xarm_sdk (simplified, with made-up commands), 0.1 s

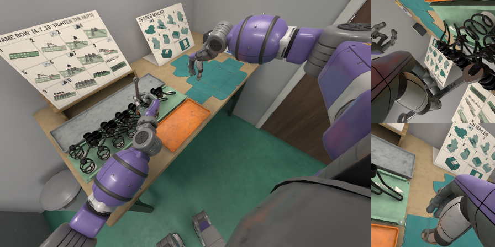R 592 -356 171, -1 0 -100, 100 0 -1, 28, tips 15 25 125, 24 68 126, 6 68 125, -10 40 66. L 568 -69 180, 95 29 10, -30 93 22, 7, tips 14 -37 125, 22 -60 126, 4 -60 126, -10 -41 66. Base. Head -30 55. Camera 134 -36 559, 50 -29 -82, -50 -87 0
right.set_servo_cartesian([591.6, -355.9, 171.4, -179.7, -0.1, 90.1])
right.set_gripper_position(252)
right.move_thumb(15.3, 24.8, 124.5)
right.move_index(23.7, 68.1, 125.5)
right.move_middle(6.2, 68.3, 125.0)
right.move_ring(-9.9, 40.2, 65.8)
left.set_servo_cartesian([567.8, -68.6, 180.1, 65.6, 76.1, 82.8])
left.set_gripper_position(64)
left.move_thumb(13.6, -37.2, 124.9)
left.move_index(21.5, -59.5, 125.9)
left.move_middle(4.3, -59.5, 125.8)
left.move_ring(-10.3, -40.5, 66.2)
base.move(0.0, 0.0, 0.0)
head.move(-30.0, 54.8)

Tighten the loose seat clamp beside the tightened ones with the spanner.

right.set_servo_cartesian([591.3, -355.8, 171.5, -179.7, -0.1, 90.1])
right.set_gripper_position(249)
right.move_thumb(15.2, 24.4, 124.4)
right.move_middle(6.2, 68.1, 124.9)
right.move_ring(-9.8, 40.2, 65.9)
left.set_servo_cartesian([567.4, -67.2, 190.2, 62.6, 76.6, 80.0])
left.set_gripper_position(0)
left.move_thumb(15.3, -54.5, 119.1)
left.move_index(20.9, -50.5, 122.8)
left.move_middle(3.9, -52.0, 122.5)
left.move_ring(-10.3, -40.8, 65.4)
base.move(0.0, -0.2, 0.0)
